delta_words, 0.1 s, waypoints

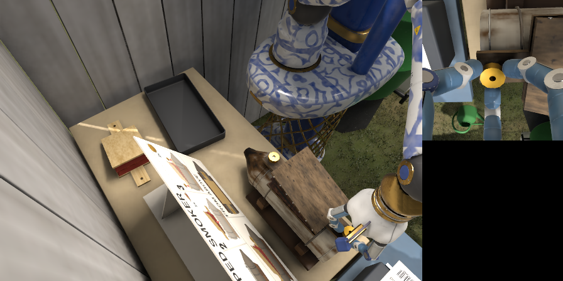R 276 560 150, 1 100 0, -8 0 100, 24, tips 0 -20 146, 17 10 146, -17 10 146. Base. Camera 719, -1 83 55, 100 1 0

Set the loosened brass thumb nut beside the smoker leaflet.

R left 1 ccw 24 close 18t500514493i483490490m518490490
